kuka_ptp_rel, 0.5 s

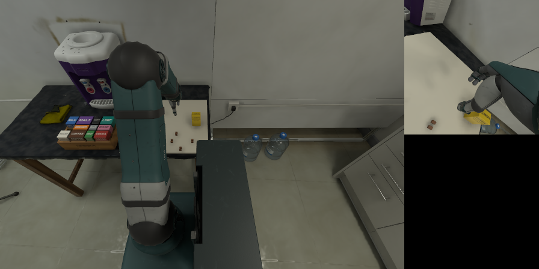R joints 90 29 110 5 0, 78 -570 902, 0 0 -100, 0 -100 0, 59, tips 15 10 125, 24 84 125, 6 84 125. Torso joints 588. Base. Head -90 52. Camera -61 98 1533, 0 -61 -79, -100 0 0

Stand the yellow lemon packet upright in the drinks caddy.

GRIP(59.7)
SET_base({forward -87.8, left 0.0, turn_left -0.01})
